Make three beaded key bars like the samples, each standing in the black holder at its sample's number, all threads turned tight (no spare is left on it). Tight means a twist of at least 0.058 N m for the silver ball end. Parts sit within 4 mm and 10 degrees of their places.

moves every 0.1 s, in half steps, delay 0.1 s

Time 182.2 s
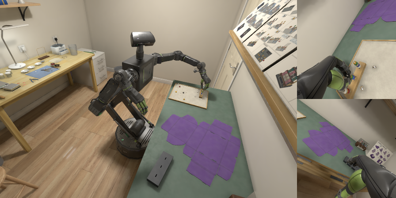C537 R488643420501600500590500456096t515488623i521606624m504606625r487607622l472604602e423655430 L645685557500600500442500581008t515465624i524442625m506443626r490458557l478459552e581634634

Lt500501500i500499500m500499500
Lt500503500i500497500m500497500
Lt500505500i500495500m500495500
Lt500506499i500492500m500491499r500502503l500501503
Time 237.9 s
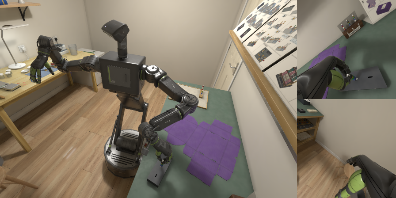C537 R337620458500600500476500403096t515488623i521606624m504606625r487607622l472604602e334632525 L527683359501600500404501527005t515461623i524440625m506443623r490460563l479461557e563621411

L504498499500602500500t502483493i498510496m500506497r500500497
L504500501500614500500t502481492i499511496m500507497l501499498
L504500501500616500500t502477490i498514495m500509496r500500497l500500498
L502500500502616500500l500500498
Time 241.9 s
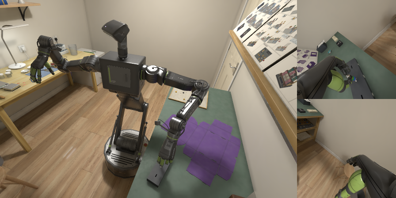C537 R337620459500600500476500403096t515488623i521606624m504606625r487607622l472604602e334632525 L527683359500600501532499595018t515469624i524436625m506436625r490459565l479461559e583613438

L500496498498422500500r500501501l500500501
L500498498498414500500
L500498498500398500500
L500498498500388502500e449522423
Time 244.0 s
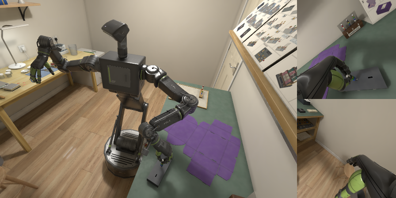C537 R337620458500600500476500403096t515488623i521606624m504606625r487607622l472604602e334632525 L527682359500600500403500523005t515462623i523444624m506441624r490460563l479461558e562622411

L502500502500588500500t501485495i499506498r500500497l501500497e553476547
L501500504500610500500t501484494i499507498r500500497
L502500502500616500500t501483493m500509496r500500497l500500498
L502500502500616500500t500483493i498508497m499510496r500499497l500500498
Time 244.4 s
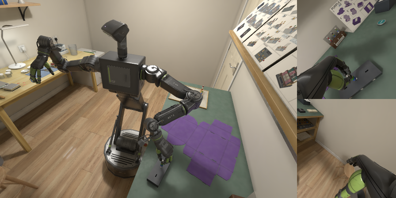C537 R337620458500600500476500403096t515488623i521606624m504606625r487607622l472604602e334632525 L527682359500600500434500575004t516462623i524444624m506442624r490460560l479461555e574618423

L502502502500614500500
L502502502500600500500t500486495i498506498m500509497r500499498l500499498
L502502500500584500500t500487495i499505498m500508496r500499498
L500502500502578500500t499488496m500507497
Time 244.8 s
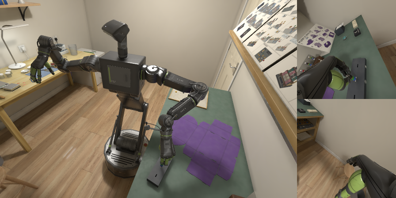C537 R337620459500600499476500403096t515488623i521606624m504606625r487607622l472604602e334632525 L527682359501600500506500600005t516462623i523444624m506442625r490459557l479460552e582614436

L502502500502572502500t499490496i499504498m500505497r499499499l500499499
L502502500502566502500t499490497r499498499
L502502498500564502500i500503499l500499499
L500502498500564500500t500486495i499505498m500508497
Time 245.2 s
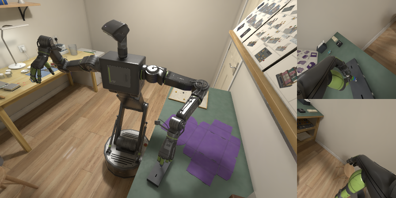C537 R337620459500600499476500403096t515488623i521606624m504606625r487607622l472604602e334632525 L527682359500600500560500580005t515463624i523444624m506442624r490457556l478459551e583613438

L500502498502568500500t500485494
L500502500502570500500t500486495
L500502500502574502500e480504461
L500502500502588500500
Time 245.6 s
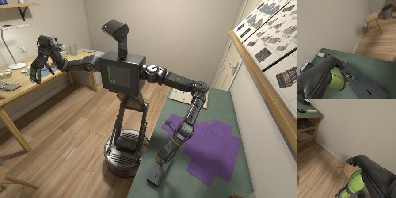C537 R337620459500600499476500403096t515488623i521606624m504606625r487607622l472604602e334632525 L527682359501600500588500547005t515462623i523444624m506441625r490457556l478458551e580615432

L500502500502604500500
L500502500502612500500t499487495
L500502500502616498500
L500502502502616498500
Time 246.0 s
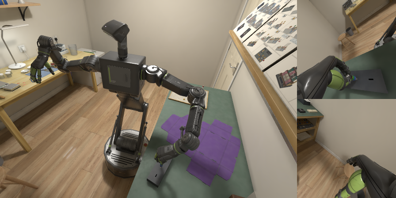C537 R337620459500600500476500403096t515488623i521606624m504606625r487607622l472604602e334632525 L527682359500600499596500473005t515463623i523444624m506441625r490457556l478458551e569619416

L500502502504608499500e418504427
L500500502504570499500
hold
hold
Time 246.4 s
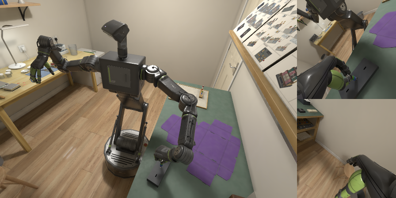C537 R337620458500600500476500403096t515488623i521606624m504606625r487607622l472604602e334632525 L527682358499600500563500422005t515463623i523444624m506442625r490457556l478458551e558619407

hold
L502502502500454498500t499493498i500502500m500504499
L500502500500406498500t500501500i500501500m500501500
L502502502500386500500t500502500i500498500m500498500
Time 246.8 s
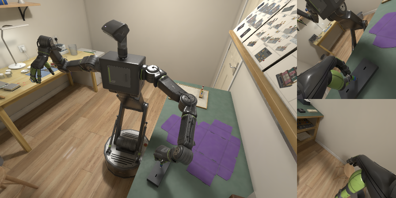C537 R337620458500600500476500403096t515488623i521606624m504606625r487607622l472604602e334632525 L527682358500600500579500438006t515463624i523444624m506441625r490457556l478458551e564619412

L502502502500384502500t501502500i500497500m500497500e576484580
L502500502500386502500i500497500
L500496502498388502500
L497496503498402502500
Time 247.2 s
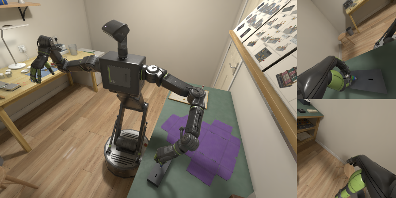C537 R338620458500600500476500403096t515488623i521606624m504606625r487607622l472604602e334632525 L527683358501600501599499516012t515466624i523441624m506438625r490457556l478458551e578616429

L496496501497420503500
L498498500500430502500t500502500r500502502l500501502
L500498500500432502500i500499500l501502502
L500498500498434502500i500498501m500499500r500503503l501502503
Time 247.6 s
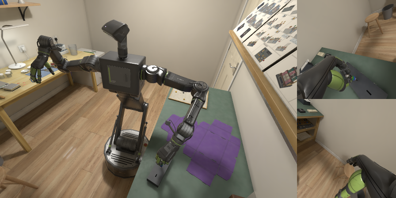C537 R337620459500600500476500403096t515488623i521606624m504606625r487607622l472604602e334632525 L527683359500600501568499573013t515467624i523440624m506438625r490459557l478460552e583613437

L500498502498436500500t500502501r500501505l501502503
L500498502500434500500i500498501r500500505l500500505
L500496498500430502500
L501498496498426502500r500500502l500499503
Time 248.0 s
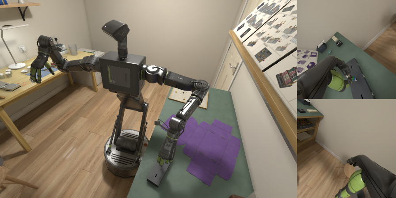C537 R337620459500600500476500403096t515488623i521606624m504606625r487607622l472604602e334632525 L527683359500600501533499594017t515469624i523438625m506437625r490460562l478461557e583613438

L500498498498422500500r500500502
L500498498500408500500r500500502l501500501
L502498498500392500500r500500502
L502498498498384500500i500499500
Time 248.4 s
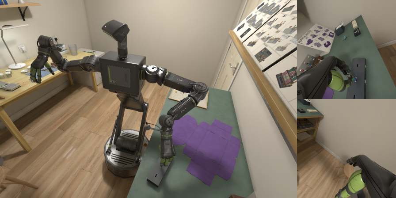C537 R338620459500600500476500403096t515488623i521606624m504606625r487607622l472604602e334632525 L527683359499600500461499592017t515469625i523438625m506437625r490460565l479460559e578617428

L502498498500384500500l500501501e433522415
L500500500502384500500
L500498502500390500500e431514431
L499500504502426498500
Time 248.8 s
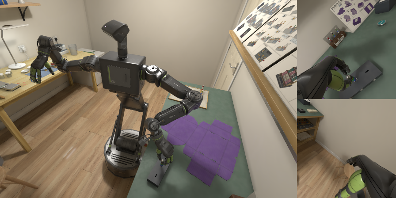C537 R337620458500600500476500403096t515488623i521606624m504606625r487607622l472604602e334632525 L527683358499600499409500542017t515469625i523437625m506437625r490460566l478461560e565622413

L502498502502470498500
hold
hold
hold
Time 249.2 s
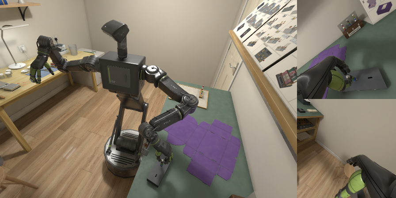C537 R337620458500600500476500403096t515488623i521606624m504606625r487607622l472604602e334632525 L527683359500600500402500520017t515469625i523437625m506437625r490460566l478461560e562622411

hold
Lt500495500i500505500m500505500
hold
Lt500498500i500502500m500501500
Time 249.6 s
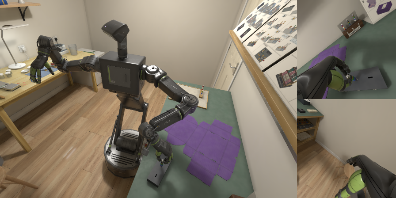C537 R337620458500600500476500403096t515488623i521606624m504606625r487607622l472604602e334632525 L527683359500600500402500521010t515466625i523441625m506441626r490460566l478461560e562622410

Lt500493498i500502499m500503499l501500499
Lt500491497i500503499m500504498r500500497l501500497
hold
L502498500500522500500t501492498i499504499m499504498r500500497l501500497
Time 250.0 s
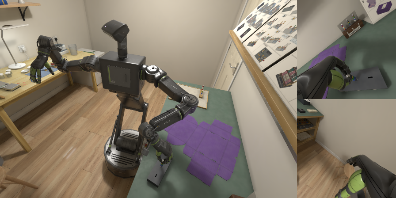C537 R337620458500600500476500403096t515488623i521606624m504606625r487607622l472604602e334632525 L527683359500600500402500522008t515464624i524441625m507441625r490460563l479461557e562622410

L500498500500566500500m499505498r500500497l501499497
L502498502500600500500t501491497
L501498504500612500500i499504498r500500497l500500498
L502500502500614500500t500491497r500499497l500500498
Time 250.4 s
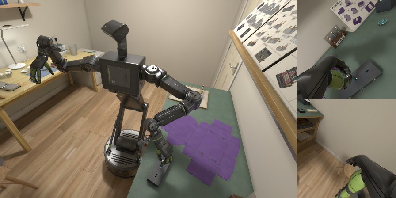C537 R337620458500600500476500403096t515488623i521606624m504606625r487607622l472604602e334632525 L527683359500600500433500574007t516463624i523441625m506442625r490460560l479460554e572619421

L500500502500616500500t499490497i499505498m500505498l500500498
L500498502500610500500t499488496i499506498m500506498r500499498l500499498
L500498502500594500500t500487495i499507498r500499498
L502500500500582502500l500499499
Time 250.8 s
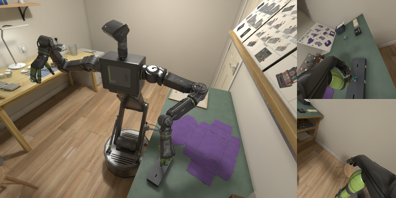C537 R337620459500600500476500403096t515488623i521606624m504606625r487607622l472604602e334632525 L527683359501600501504499600006t516463624i523442625m506442625r490459557l478460552e582615435

L502500500500576502500t500488496i499506498r500499499l500499499
L502500500500570502500t499489496r499499499l500499499
L500500498500566500500
L500500498500564500500t499490497r500499499
